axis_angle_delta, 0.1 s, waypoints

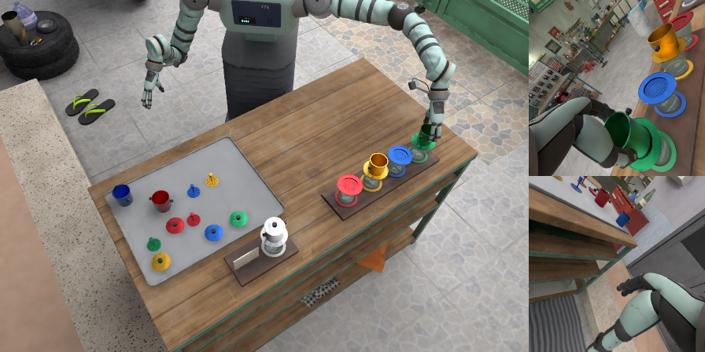R 425 -366 794, 0 0 -100, 94 -33 0, 81, tips 13 -10 103, 18 89 104, 3 90 105. L 571 637 902, 0 1 -100, -98 -19 -1, 49, tips 13 -12 104, 17 -76 107, 3 -72 105. Base. Camera 1546 194 1961, -57 -6 -82, -12 99 0

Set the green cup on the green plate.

right position: 0.1 -0.1 -0.1; rotation: 0.17 -0.97 0.17 0.2
left position: 0.0 -0.1 -0.6; rotation: -0.51 0.48 0.71 0.7; gripper: 3.4; thumb: 0.0 -1.4 -0.2; index: 0.0 0.1 0.0; middle: 0.1 1.1 -0.2
base: -0.1 0.1 0.0
